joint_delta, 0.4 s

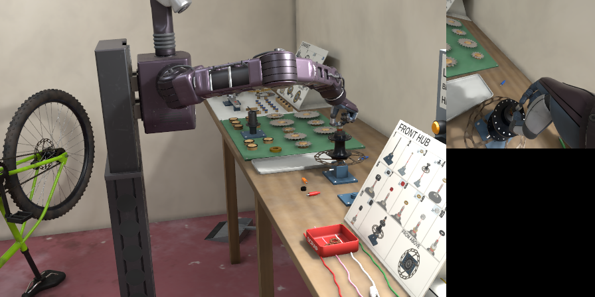R joints 107 41 -117 96 88 -36 41, 567 -87 173, -8 19 -98, 93 37 0, 9, tips 15 23 91, 15 53 92, 5 37 57, -8 35 51, -18 34 46. Torso joints 663. Base. Camera -22 -1746 673, 12 94 -30, 99 -15 -6

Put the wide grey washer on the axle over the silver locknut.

R497501502497506501488509t499495500i499507500m500500501r500500501l500500500
